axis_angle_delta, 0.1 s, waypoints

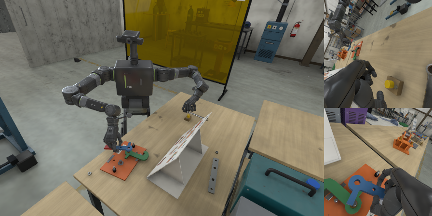R 587 -76 73, 9 24 -97, 96 -29 1, 11, tips 18 28 107, 23 64 109, 6 45 63, -10 43 56, -22 42 51. L 235 423 68, 30 7 -95, -25 97 0, 23, tips 16 -21 106, 17 -73 108, 6 -44 74, -10 -40 66, -21 -39 59. Base. Camera 1277 63 818, -82 11 -56, 10 99 6

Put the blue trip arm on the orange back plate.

right position: 2.4 -3.9 -2.6; rotation: 0.17 0.03 -0.98 9.4; gripper: 0.0; thumb: 0.3 1.6 -0.8; index: -0.1 -1.7 -1.0; middle: 0.0 0.0 0.1; ring: 0.0 0.0 0.0; little: 0.1 -0.1 0.1
left position: 0.0 0.0 0.0; rotation: 0.51 -0.85 0.14 0.1; gripper: 2.3; thumb: -0.1 0.1 0.1; index: -0.1 0.0 0.1; middle: 0.0 0.0 -0.1; ring: 0.0 0.0 -0.1; little: 0.0 0.0 0.0
base: 0.0 0.0 0.0
